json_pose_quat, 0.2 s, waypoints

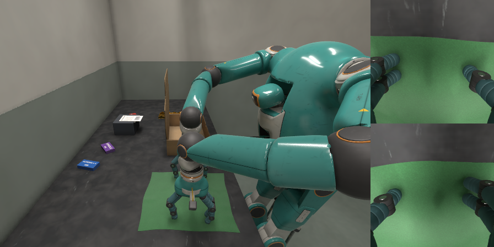R 442 105 18, 1 0 -100, -100 7 -1, 77, tips 0 -48 145, 12 47 147, -12 47 147. L 448 281 17, -1 0 -100, 100 -8 0, 78, tips 0 48 145, 12 -48 146, -12 -48 146. Base. Camera 483 680 495, -4 -91 -42, -100 4 1
{"right": {"position": [0.442, 0.105, 0.018], "rotation": [0.004, -0.681, 0.733, -0.003], "gripper": 0.077, "thumb": [0.000, -0.048, 0.145], "index": [0.012, 0.047, 0.147], "middle": [-0.012, 0.047, 0.147]}, "left": {"position": [0.448, 0.281, 0.017], "rotation": [0.001, -0.734, -0.679, 0.002], "gripper": 0.078, "thumb": [0.000, 0.048, 0.145], "index": [0.012, -0.048, 0.146], "middle": [-0.012, -0.048, 0.146]}, "base": [0.000, 0.000, 0.000]}

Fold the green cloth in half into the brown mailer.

{"right": {"position": [0.442, 0.105, 0.014], "rotation": [0.005, -0.682, 0.732, -0.004], "gripper": 0.078, "thumb": [0.000, -0.049, 0.146]}, "left": {"position": [0.447, 0.281, 0.012], "rotation": [0.001, -0.733, -0.680, 0.001], "gripper": 0.079, "thumb": [0.000, 0.047, 0.146], "index": [0.012, -0.047, 0.147], "middle": [-0.012, -0.047, 0.147]}}
